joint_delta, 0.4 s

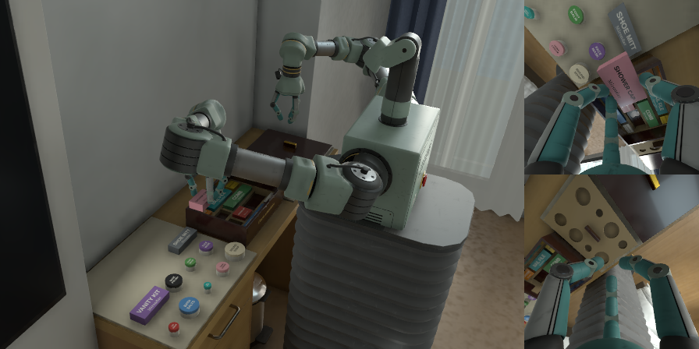R joints 108 64 -95 115 -119 119 -9, 419 -338 228, 0 0 -100, -94 -34 0, 26, tips 0 -21 147, 18 10 147, -18 10 147. L joints 106 28 -107 106 132 -94 -77, 457 111 160, -5 2 -100, 100 0 -5, 34, tips 0 51 147, 11 -6 147, -10 -6 147. Torso joints 362. Base. Camera -150 1165 985, 34 -78 -52, -90 -42 5

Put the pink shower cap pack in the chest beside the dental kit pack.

R500499500500500501501501t500499500i500500500m500500500 L446395491523446566599485t500497500i499502499m501502500 B500500500
